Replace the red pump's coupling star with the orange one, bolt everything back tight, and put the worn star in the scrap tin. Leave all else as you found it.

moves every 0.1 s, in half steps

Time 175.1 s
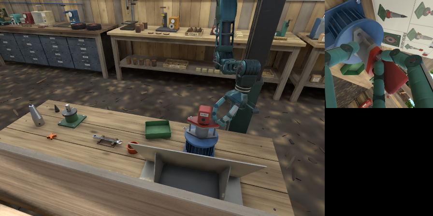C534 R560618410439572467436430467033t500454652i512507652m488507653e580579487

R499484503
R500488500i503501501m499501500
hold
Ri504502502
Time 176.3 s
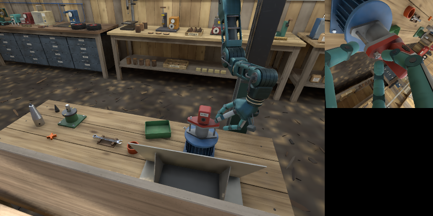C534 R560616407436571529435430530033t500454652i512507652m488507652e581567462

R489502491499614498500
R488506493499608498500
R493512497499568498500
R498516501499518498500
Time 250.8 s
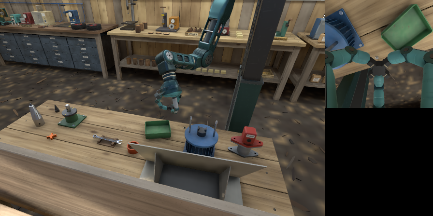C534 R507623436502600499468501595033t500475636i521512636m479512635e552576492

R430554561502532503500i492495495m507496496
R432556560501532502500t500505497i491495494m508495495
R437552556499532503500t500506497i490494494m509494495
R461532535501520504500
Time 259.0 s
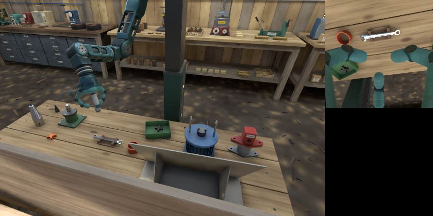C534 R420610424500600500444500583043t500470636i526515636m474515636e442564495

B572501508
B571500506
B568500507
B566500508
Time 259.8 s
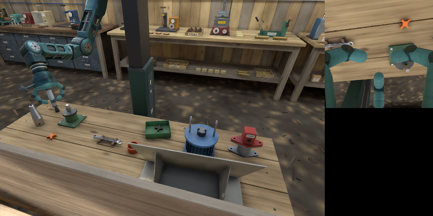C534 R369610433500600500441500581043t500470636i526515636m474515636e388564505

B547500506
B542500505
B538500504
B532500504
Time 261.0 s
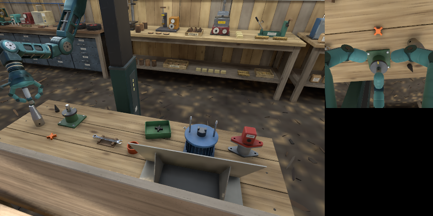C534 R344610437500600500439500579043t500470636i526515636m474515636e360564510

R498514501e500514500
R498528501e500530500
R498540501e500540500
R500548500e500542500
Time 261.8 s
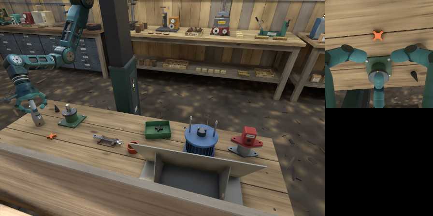C534 R343625437500600500439500579043t500470636i526515636m474515636e360578510

R500540500e500542500
R500542500e500542500
R500542500e500542500
R500540500e500542500
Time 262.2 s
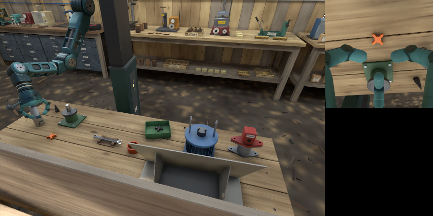C534 R343635437500600500439500579043t500470636i526515636m474515636e360587510

R500540500e500542500
R500536500e500542500
R500530500e499540498
R500516500e499526498
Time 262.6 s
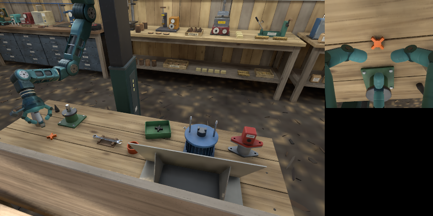C534 R343643437500600500439500579043t500470636i526515636m474515636e360596510

hold
hold
hold
hold
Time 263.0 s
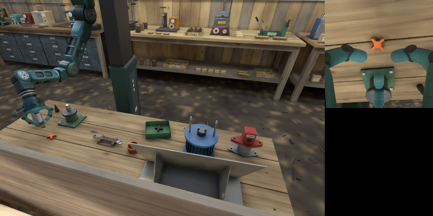C534 R343643437500600500439500579043t500470636i526515636m474515636e360597509

R501526502t500498500i502501500m498501500
R504548502500502500500t500497501i503502501m497502501
R504558502
R504556502t500498501
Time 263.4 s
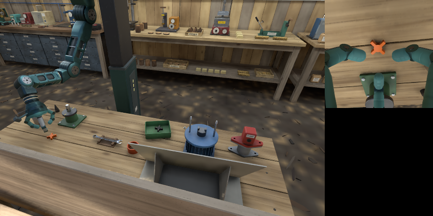C534 R344650437500600500439500580048t500468637i528516637m472516637e361599511

R504556502t500499501
R504552502500502500500i500500501
R503532501
hold
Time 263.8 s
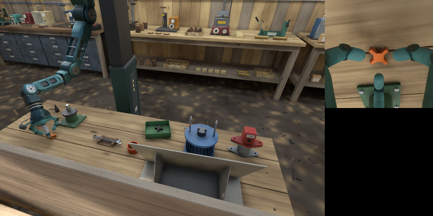C534 R345662438500600501440500580050t500467638i529517638m471517637e362599511

R500500500498500501500
hold
hold
R499514498
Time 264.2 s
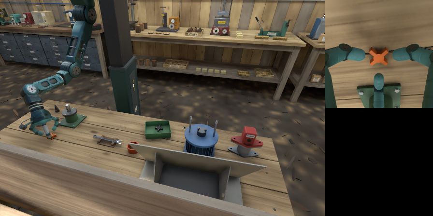C534 R345662438500600500440500580050t500467638i529517638m471517637e362599511

R501526497
R502528499
R500522500
R500520500
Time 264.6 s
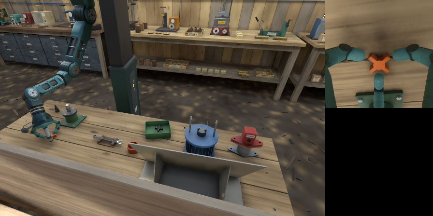C534 R345667437500600500440500580050t500467638i529517638m471517637e362599511

R498518501
R501512502
hold
R500502500
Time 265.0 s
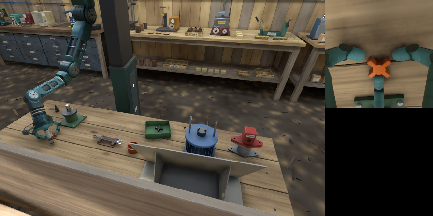C534 R345669437500600500440500580050t500467638i529517638m471517637e361598510

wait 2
Rt500503498i498499498m503498499
Rt500505499i496498499m505497499
hold
Ri495497500m505497500
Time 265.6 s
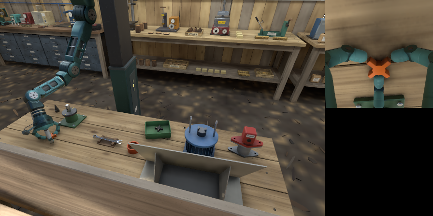C534 R345670437500600500440500580042t500471637i526515637m475514637e361598510

Ri495497500m504497500
Rt500505500i495497500m504497500
Rt500506500i495497500m505497500
Rt500500499i499499499m501500499
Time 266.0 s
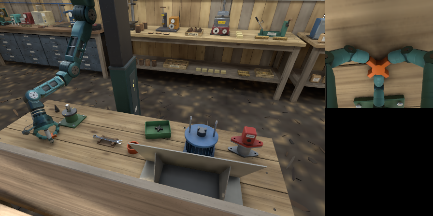C534 R345670437500600500440500580034t500474637i522513637m478512637e361598510

Rt500501498i495497497m505497497
Rt500505496i491495494m509495494
Rt500508496i489494493m511494493
hold
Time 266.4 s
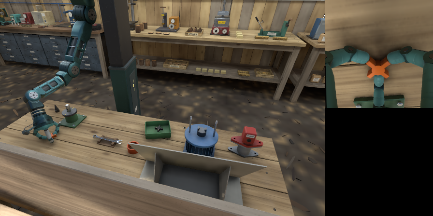C534 R345670437500600500440500580033t500474636i521512636m479512636e361598510

hold
R500486500
R500474500
R501470502
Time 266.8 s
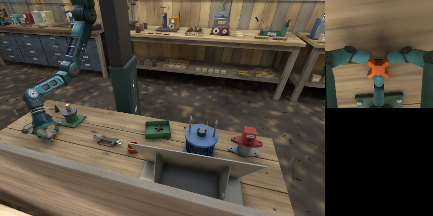C534 R345667437500600500440500580033t500474636i521512636m479512636e361599511

R501470502
R500468500
R500470500
R500482500
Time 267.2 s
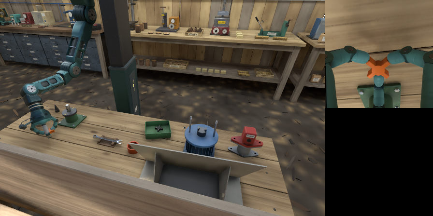C534 R345661437500600500440500580033t500474636i521512636m479512636e362599511

R500494500
hold
hold
hold
R500492500e499492498
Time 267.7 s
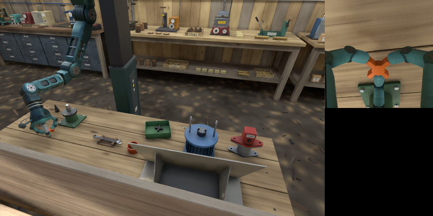C534 R345660437500600500440500580033t500474636i521512636m479512636e362599511

R500480500e499480498
R500466500e500466500
R500454500e500458500
R500446500e500456500
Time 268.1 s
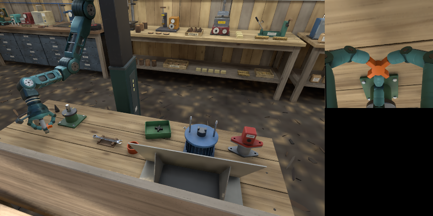C534 R345653437500600500440500580033t500474636i521512636m479512636e362593511

R500450500e500458500
R500458500e500458500
R500458500e500458500
R500458500e500458500
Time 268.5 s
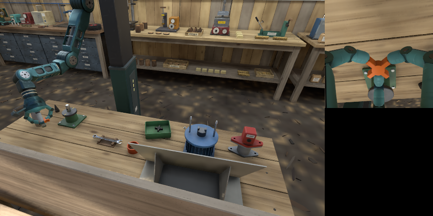C534 R345641437500600500440500580033t500474636i521512636m479512636e362584511

R500458500e500458500
R500458500e500458500
R500458500e500458500
R500460500e500458500
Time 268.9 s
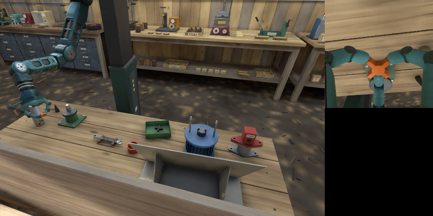C534 R345632437500600500440500580033t500474636i521512636m479512636e362575511

R500460500e500458500
R500464500e500458500
R500476500e500464500
hold
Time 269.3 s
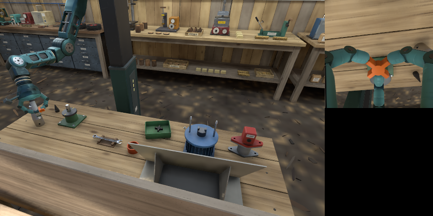C534 R345626437500600500440500580033t500474636i521512636m479512636e362566511

hold
hold
hold
hold
R536476522502488499500
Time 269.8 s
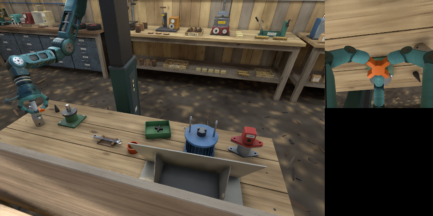C534 R345626437500600500440500580033t500474636i521512636m479512636e362566511

R571452542502476499500
R588444552502474499500
R588444552502474499500
R588444552500474500500
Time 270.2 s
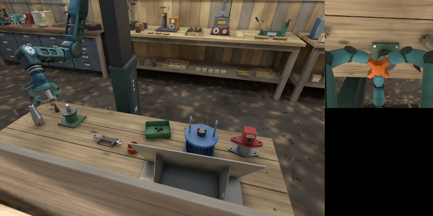C534 R361615447500600500427500568033t500474636i521512636m479512636e370572519

R578446549500476500500
R547466531500484500500
R517488511
R504500502
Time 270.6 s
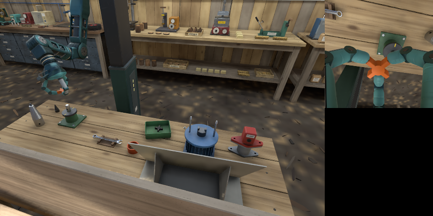C534 R372608453499600499419500559033t500474636i521512636m479512636e374575523

hold
R500500500502500499500
B497500500
B492500499
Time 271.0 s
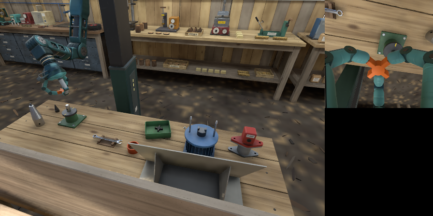C534 R372608453500600500419500559033t500474636i521512636m479512636e374575523

B485500498
B479500497
B473500496
B468500495
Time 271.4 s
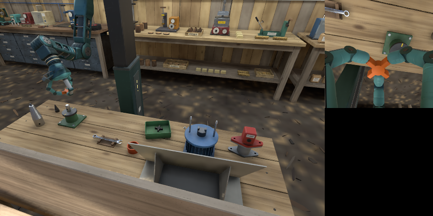C534 R378608452500600500420500559033t500474636i521512636m479512636e382575521

B463500494
B457500494
B452500493
B448500492
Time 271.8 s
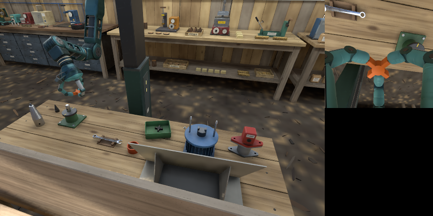C534 R396608449500600500421500561033t500474636i521512636m479512636e400575519

B444501492
B440501492
B437501492
B434501492
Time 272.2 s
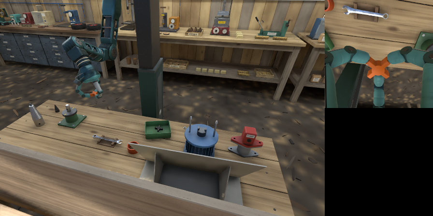C534 R418608445500600500422500563033t500474636i521512636m479512636e424575514

B431501492
B429500492
B427500491
B426501489
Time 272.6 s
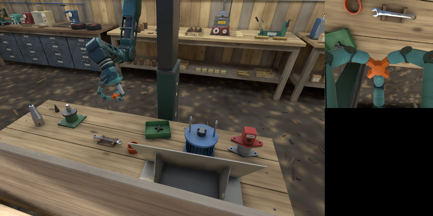C534 R446608439500600500424500565033t500474636i521512636m479512636e453575508

B426501489
B426501491
B427501491
B428501491
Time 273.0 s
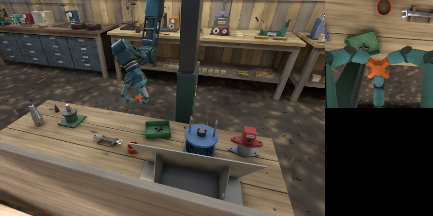C534 R470608433500600500426500567033t500474636i521512636m479512636e483575501

B429501492
B430501491
B433501491
B436500492
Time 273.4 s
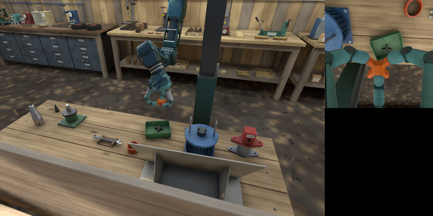C534 R500608425500600500428500569033t500474636i521512636m479512636e511575493

B439500493
B443500492
B448500492
B452500493
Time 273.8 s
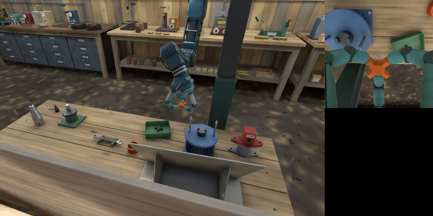C534 R522608418500600500429500571033t500474636i521512636m479512636e534575486

B456500493
B461500494
B467500495
Rt500507496i489495494m510495495 B473500496
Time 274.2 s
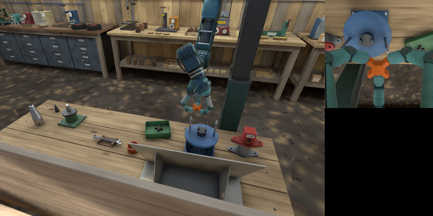C534 R535608413500600500431500572033t500474636i521512636m479512636e550575481

Ri489495494m510495495 B478500497
Ri489495494m510495495 B484500498
Ri489495494m510495495 B490500499
Ri489495494m510495495
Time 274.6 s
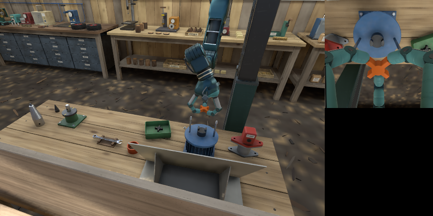C534 R543608411500600500431500573033t500474636i521512636m479512636e557575479

Ri489495494m511495495
Ri489495494m511495495
Ri489495494m511495494
Ri489495494m510495494
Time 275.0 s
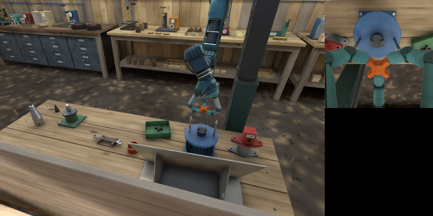C534 R542608411500600500431500573033t500474636i521512636m479512636e557575478

Ri489495494m510495494
Ri489495494m510495494
R500500500i489495494m510495494
Ri489495494m510495494
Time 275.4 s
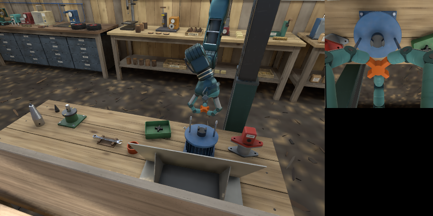C534 R542608411500600500431500573033t500474636i521512636m479512636e557575478

Ri489495494m510495494
R500504500i489495494m510495494
R503522501i489495494m510495494
R503540501i489495494m510495494
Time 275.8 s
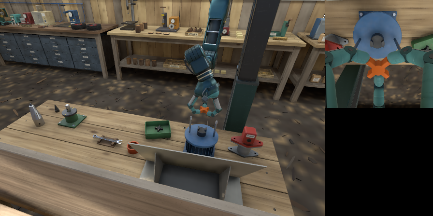C534 R542609410500600500431500573033t500474636i521512636m479512636e557575479

R501550502i489495494m511495494
R500552500i489495494m511495494
R501552502i489495494m511495494
R503550501i489495494m511495494
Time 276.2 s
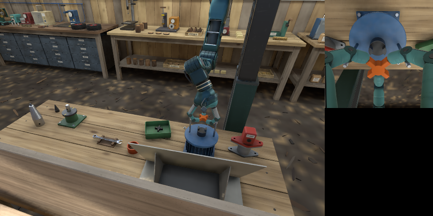C534 R543621411500600501431500573033t500474636i521512636m479512636e558577482

R503550501i489495494m511495494
R503546501i489495494m511495494
R501536502i489495494m511495494
R500524500i489495494m511495494
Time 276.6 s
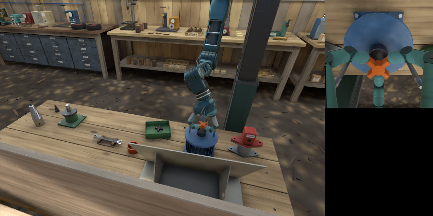C534 R543631411500600500431500573033t500474636i521512636m479512636e559577483

R498518501i489495494m511495494
R500516500i489495494m511495494
R500516500i489495494m511495494
R500516500i489495494m511495494
